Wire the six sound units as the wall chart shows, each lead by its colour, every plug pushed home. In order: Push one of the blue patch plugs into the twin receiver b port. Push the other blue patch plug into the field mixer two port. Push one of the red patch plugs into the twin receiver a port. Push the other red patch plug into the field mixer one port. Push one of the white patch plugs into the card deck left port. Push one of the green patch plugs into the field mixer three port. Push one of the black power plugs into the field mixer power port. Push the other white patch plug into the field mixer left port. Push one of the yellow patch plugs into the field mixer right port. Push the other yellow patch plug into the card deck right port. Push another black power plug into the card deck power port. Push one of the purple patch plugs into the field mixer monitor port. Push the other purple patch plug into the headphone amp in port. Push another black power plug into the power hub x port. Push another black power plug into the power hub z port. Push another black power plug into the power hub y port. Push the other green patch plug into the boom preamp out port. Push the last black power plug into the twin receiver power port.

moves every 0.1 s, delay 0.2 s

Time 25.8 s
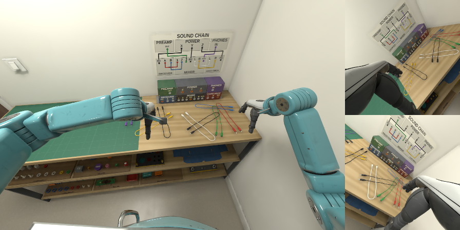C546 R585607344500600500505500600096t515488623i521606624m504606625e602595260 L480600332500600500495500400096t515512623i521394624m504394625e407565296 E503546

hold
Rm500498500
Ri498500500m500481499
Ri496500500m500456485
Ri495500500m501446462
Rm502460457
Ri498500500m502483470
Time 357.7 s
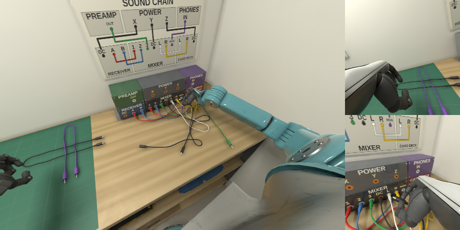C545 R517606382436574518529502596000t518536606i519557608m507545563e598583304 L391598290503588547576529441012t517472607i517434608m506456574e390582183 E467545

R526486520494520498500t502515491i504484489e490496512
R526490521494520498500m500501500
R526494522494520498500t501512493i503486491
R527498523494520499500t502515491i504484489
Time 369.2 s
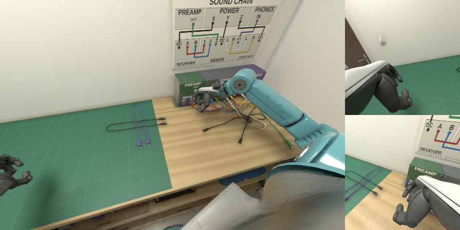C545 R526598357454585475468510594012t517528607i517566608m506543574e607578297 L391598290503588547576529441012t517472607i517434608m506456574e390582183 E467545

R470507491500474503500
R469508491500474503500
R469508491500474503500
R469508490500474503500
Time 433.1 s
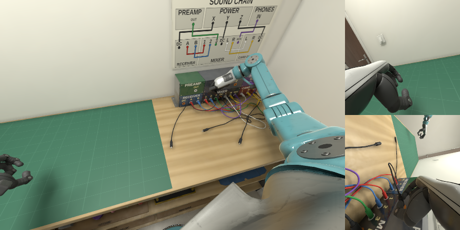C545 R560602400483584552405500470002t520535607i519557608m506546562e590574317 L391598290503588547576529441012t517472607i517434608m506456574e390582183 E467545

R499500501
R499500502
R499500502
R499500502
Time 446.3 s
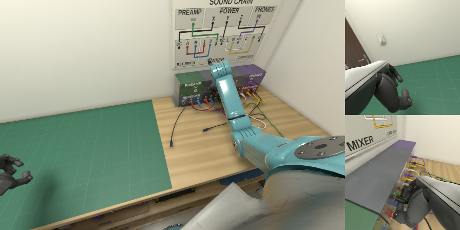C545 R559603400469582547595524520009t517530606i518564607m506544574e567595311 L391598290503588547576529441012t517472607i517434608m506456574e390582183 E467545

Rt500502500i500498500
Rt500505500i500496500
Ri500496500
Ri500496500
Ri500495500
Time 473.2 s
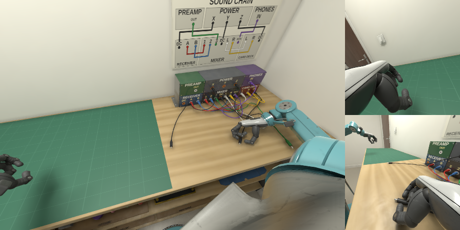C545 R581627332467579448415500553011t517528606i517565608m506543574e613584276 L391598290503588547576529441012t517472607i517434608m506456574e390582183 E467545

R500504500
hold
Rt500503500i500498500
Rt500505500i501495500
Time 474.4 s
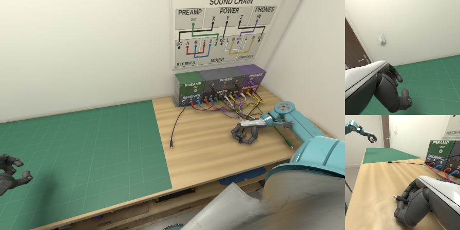C545 R581628332467579449415500553003t518534606i518560607m506543573e612584277 L391598290503588547576529441012t517472607i517434608m506456574e390582183 E467545

Rt502523484i505477484m500500497
Rt503525482i505477482m500500497
Rt503526482i505477483m500500497
R501498499m500500497
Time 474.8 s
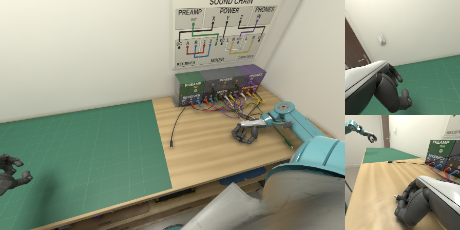C545 R581629332467579448415500553000t519536605i519557606m506544571e612584277 L391598290503588547576529441012t517472607i517434608m506456574e390582183 E467545

R500494499m500500497
R500489500t503523484i505477484m500500497
R500486500t503520487i504480487m500500497
R500484500t502517490i503483490m500500497
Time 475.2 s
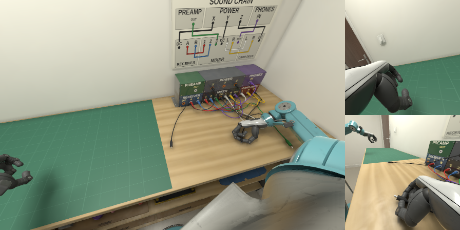C545 R581628332467579448415500553000t518538605i519557606m506544568e612584276 L391598290503588547576529441012t517472607i517434608m506456574e390582183 E467545

R500483500t502513492i503486492m500500497
R500489500t502510494i502488493m500500497
Rm500501498
hold
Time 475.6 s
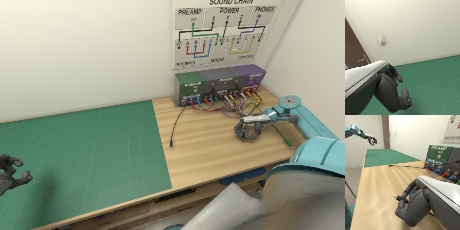C545 R581620332467579448415500553000t518537605i518558607m506544563e614582276 L391598290503588547576529441012t517472607i517434608m506456574e390582183 E467545

hold
hold
R498494505500501500500
R496489510500503500500
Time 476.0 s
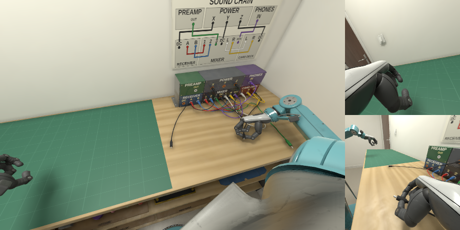C545 R581620332467579448415500553000t518537605i520557607m506545562e614582276 L391598290503588547576529441012t517472607i517434608m506456574e390582183 E467545

R495485512500508499500
R495484513500514499500
R494483515500520498500
R494483517500525498500
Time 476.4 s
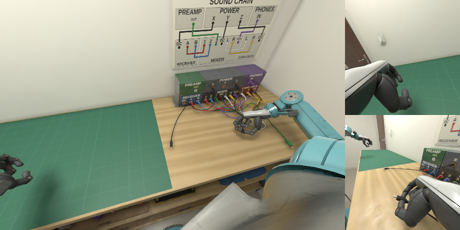C545 R580616335465579450419500558000t518537605i520557607m506545562e614581277 L391598290503588547576529441012t517472607i517434608m506456574e390582183 E467545

R495483518500527498500t502513494i502487492m500500501e503501484
R496485517500527498500t502516491i502484489
R497487516500526497500t503519489i504482488
R498489516499527498500t503521487i505480486
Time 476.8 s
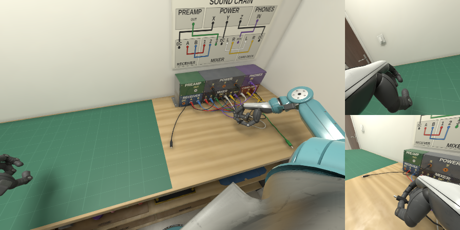C545 R577608344451581467447503585000t518536605i518557607m506545562e615582272 L391598290503588547576529441012t517472607i517434608m506456574e390582183 E467545

R498490517499527498500t503523484i505478483
R499490517499527498500t504525482i506476481
R499492516498527498500
R499493517498527498500
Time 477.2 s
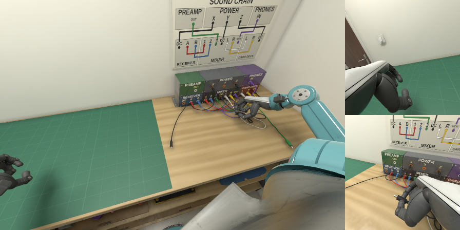C545 R575604351445582484480506598000t518537605i519557607m506545563e615583267 L391598290503588547576529441012t517472607i517434608m506456574e390582183 E467545

R499494518498527499500
R499494518498527499500
R500495518497527499500
R500496518497527499500
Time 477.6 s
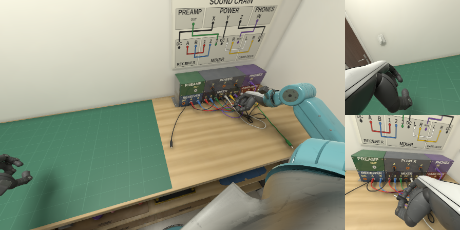C545 R575600361445584506525509596000t519537605i519557607m506545563e615583267 L391598290503588547576529441012t517472607i517434608m506456574e390582183 E467545

R500497519497527499500
R500497520498527500500
R501498521498527500500
R501500522497527500500
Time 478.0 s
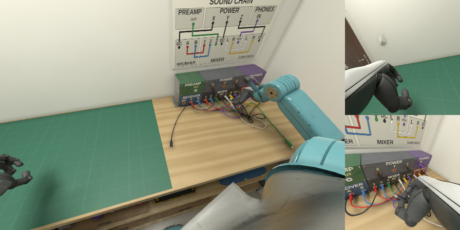C545 R576599369453585523561513579000t519538605i519557607m506545563e614582276 L391598290503588547576529441012t517472607i517434608m506456574e390582183 E467545

R501501523497527500500
R501502524497527501500e491483538
R501504527497526501500
R502506530498524501500
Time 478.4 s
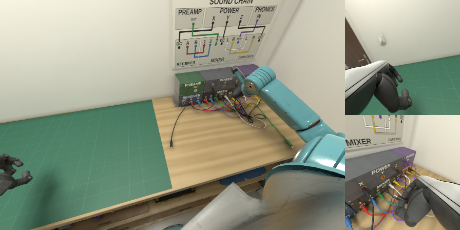C545 R576599379464586536586516548000t519538605i519557607m506545563e611578290 L391598290503588547576529441012t517472607i517434608m506456574e390582183 E467545

R502508532499516500500
R502509532500507500500
R501508526
R500506518500500500500
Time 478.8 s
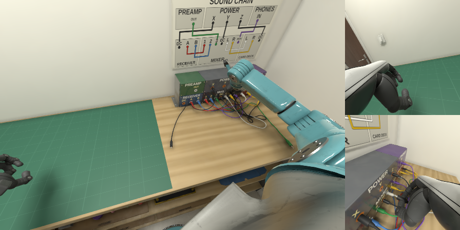C545 R578601393476587543596517520000t519538605i519557607m506545563e604573306 L391598289503588547576529441012t517472607i517434608m506456574e390582183 E467545

R500504510
R500502506t503523484i506477482
R500501503t502520488i505480485m500501499
Rt502516491i504483488m500501498
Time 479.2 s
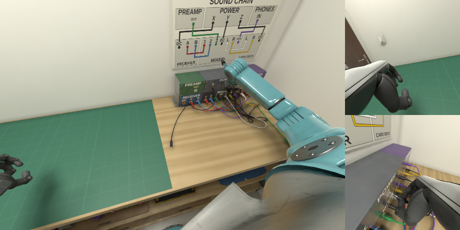C545 R579604400476587543597517519000t519538605i519557607m506545563e599574311 L391598290503588547576529441012t517472607i517434608m506456574e390582183 E467545

Rt501512493i503486491
Rt501510495i502488493
Rm500500501
hold
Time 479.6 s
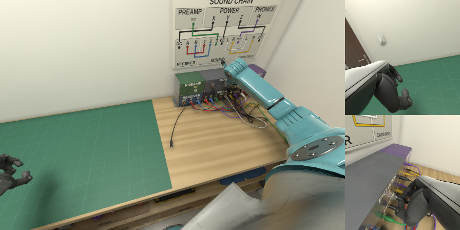C545 R579604400476587543597517519000t518537605i519557607m506546561e598574311 L391598290503588547576529441012t517472607i517434608m506456574e390582183 E467545

hold
Rt504511495
hold
Rt505510495
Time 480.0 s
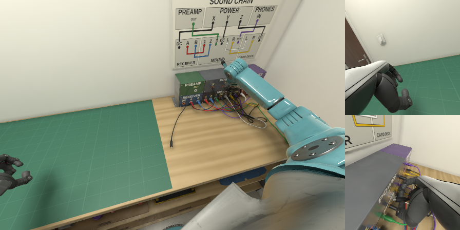C545 R579604400476587543597517519000t516537605i527555607m506546562e598574311 L391598290503588547576529441012t517472607i517434608m506456574e390582183 E467545

Rt505509495i494491493
Rt505509496
Rt505509496i494492494
Rt505509496
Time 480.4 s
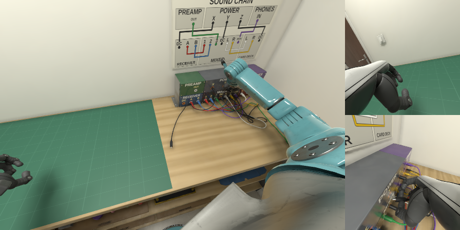C545 R579604400476587543597517519000t517536606i527555607m506546562e598574311 L391598290503588547576529441012t517472607i517434608m506456574e390582183 E467545

Rt504509496i495492495
Rt503509496i499493496
Ri500494497
hold
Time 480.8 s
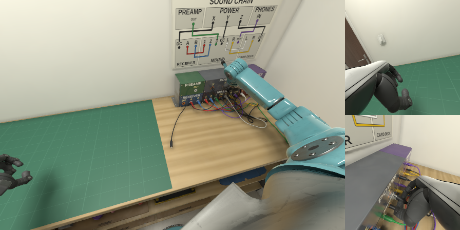C545 R579604400476587543597517519001t520535606i520556607m506546562e598574311 L391598290503588547576529441012t517472607i517434608m506456574e390582183 E467545

hold
hold
Rt500507496
hold
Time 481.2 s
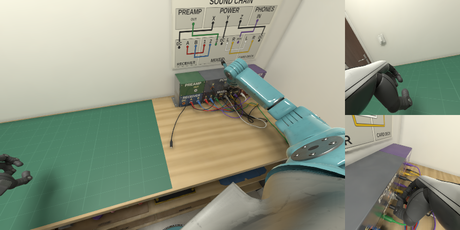C545 R579604400476587543597517519001t521536606i518557607m506546562e598574311 L391598290503588547576529441012t517472607i517434608m506456574e390582183 E467545

hold
hold
hold
hold
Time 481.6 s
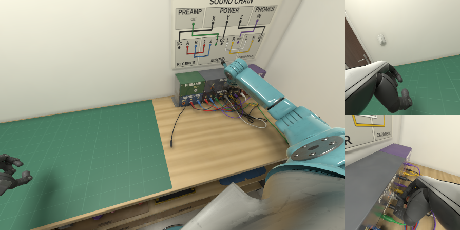C545 R579604400476587543597517519001t521536606i518557607m506546562e598574311 L391598290503588547576529441012t517472607i517434608m506456574e390582183 E467545

hold
hold
Rt500507497
hold
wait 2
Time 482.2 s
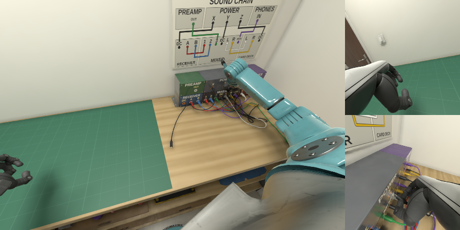C545 R579604400476587543597517519001t521536606i518557607m506546562e598574311 L391598290503588547576529441012t517472607i517434608m506456574e390582183 E467545

hold
R500500500497498500500
R500501500494496499500
R500501500492495498500
R499501501492495498500
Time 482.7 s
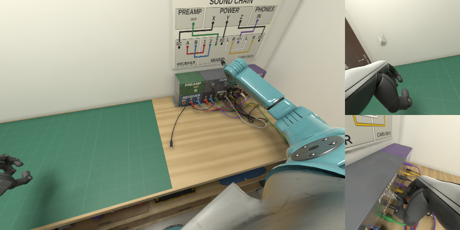C545 R579604400475588541596518520001t521536606i518557607m506546562e598573311 L391598290503588547576529441012t517472607i517434608m506456574e390582183 E467545

R499500502494496498500
R499500502496497499500
R500500501498498499500
R500500501
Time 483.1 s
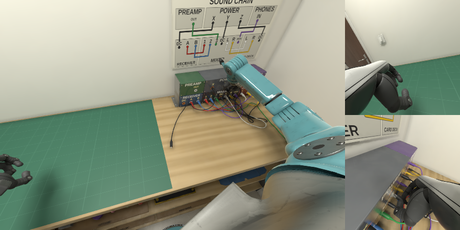C545 R579605400475592531595518524001t521536606i518557607m506546562e596572314 L391598290503588547576529441012t517472607i517434608m506456574e390582183 E467545

Rt499507497
hold
hold
hold
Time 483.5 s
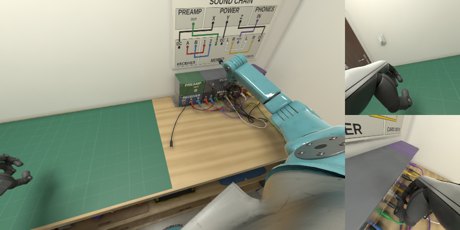C545 R578605401476593528595517526001t521536606i518557607m506546562e595571315 L391598290503588547576529441012t517472607i517434608m506456574e390582183 E467545

R500500500499500500500
hold
hold
hold
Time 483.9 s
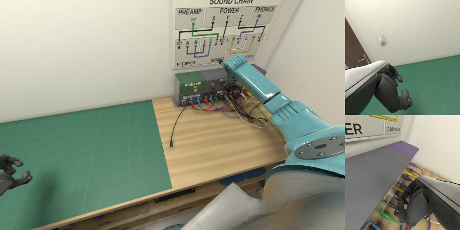C545 R578605401476593527595517526001t519536606i518557607m506546562e595571315 L391598290503588547576529441012t517472607i517434608m506456574e390582183 E467545

hold
hold
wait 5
R500500501505501501500
R500500502508502503500
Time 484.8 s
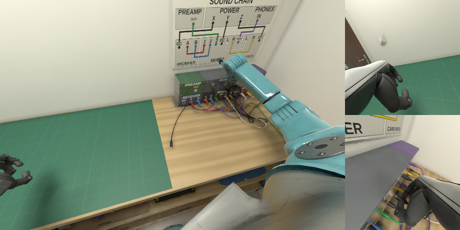C545 R578605401476593527595517526001t519536606i518557607m506546562e595571315 L391598290503588547576529441012t517472607i517434608m506456574e390582183 E467545

R500500502506502502500
R500500503
R499500503
R499500503
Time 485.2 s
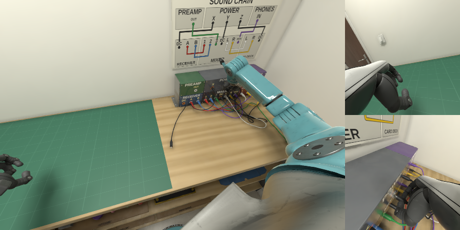C545 R578604402474590535595518526001t519536606i518557607m506546562e596572313 L391598290503588547576529441012t517472607i517434608m506456574e390582183 E467545

R499500502
R498500502
R499500502
R499499503
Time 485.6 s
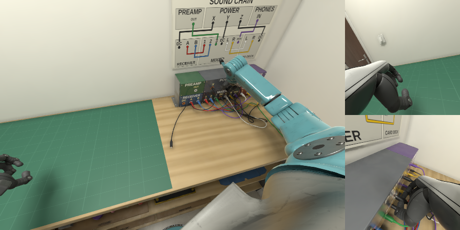C545 R578604403474590535595517525001t519536606i518557607m506546562e595573314 L391598290503588547576529441012t517472607i517434608m506456574e390582183 E467545

Rt501509495i502491494m500499501
R499499502t501511494i502489493
Rt502513493i503487492
Rt502515492i503486492
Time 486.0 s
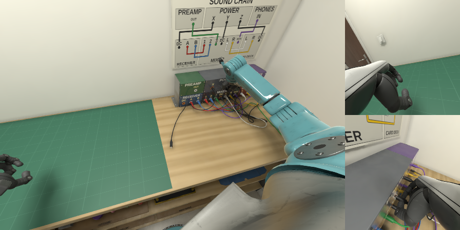C545 R578604404474590535595517525001t519536606i518558607m506546562e595573315 L391598290503588547576529441012t517472607i517434608m506456574e390582183 E467545

Rt502516491i503484490
Rt502517490i504484489
Rt503520488i504481487
R497499503499504500500t504524483i506477482
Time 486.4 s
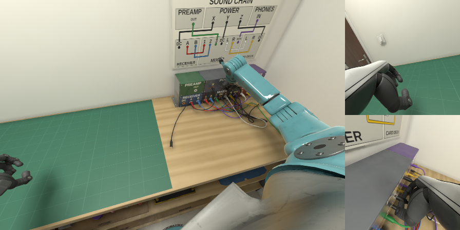C545 R578604404474590535595517525000t518537606i519557607m506545563e595573315 L391598290503588547576529441012t517472607i517434608m506456574e390582183 E467545

R496498504498507500500t504525482i506476481
R496498505499507500500t504525482i506475481
R496498506499506500500
R496499506
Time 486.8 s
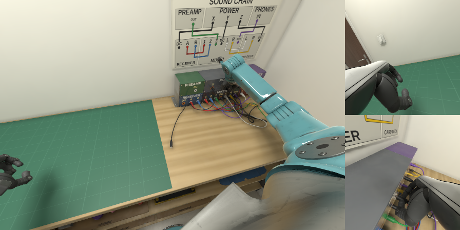C545 R577604404476591535596518520000t518538605i519557607m506545563e592573316 L391598290503588547576529441012t517472607i517434608m506456574e390582183 E467545

R496499507
R496499508
R496499509
hold
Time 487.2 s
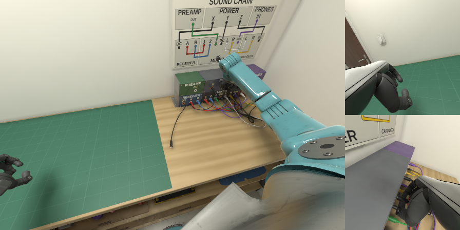C545 R577604405478591535597518514000t517538605i519558607m506545563e589573319 L391597290503588548576529441012t517472607i517434608m506456574e390582183 E467545

hold
R498499502
R500500499
hold
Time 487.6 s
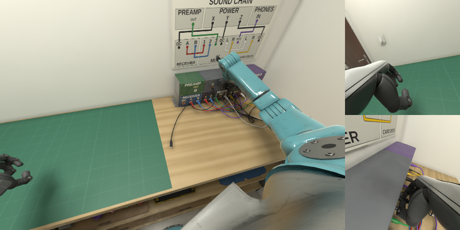C545 R577604406478591535597518514000t516538605i518558607m506545563e588573319 L391597290503588548576529441012t517472607i517434608m506456574e390582183 E467545

R499499500500500499500
R499499500
hold
Rt505519488i505479486
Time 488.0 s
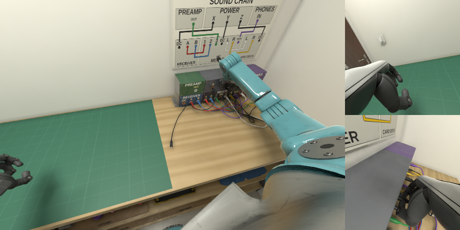C545 R577604406478591535597518515000t517538605i519558607m506545563e589573318 L391598290503588547576529441012t517472607i517434608m506456574e390582183 E467545

R499500500t501507496i501492496
Rt500499500i500499500
R500498498t500499500i500501500
R501495496i500499500
R503489492i500499499
R505483488t500496500i500502499
